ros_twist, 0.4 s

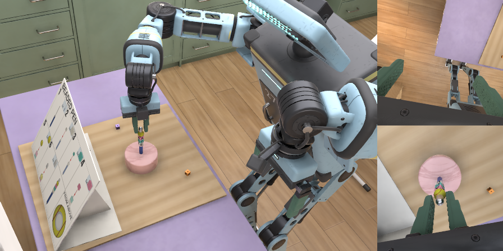R 523 -159 171, 0 0 -100, -98 20 0, 20. L 440 351 457, 0 0 -100, 0 -100 0, 110. Base. Camera 839 694 1109, -35 -61 -71, -90 44 6

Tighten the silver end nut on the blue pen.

right_twist: {linear: {x: 0.000, y: 0.000, z: 0.000}, angular: {x: 0.00, y: -0.02, z: 2.07}}
right_gripper: {position: 0.020}
left_twist: {linear: {x: 0.000, y: 0.000, z: 0.000}, angular: {x: 0.00, y: 0.00, z: 0.00}}
left_gripper: {position: 0.110}
cmd_vel: {linear: {x: 0.000, y: 0.000}, angular: {z: 0.000}}
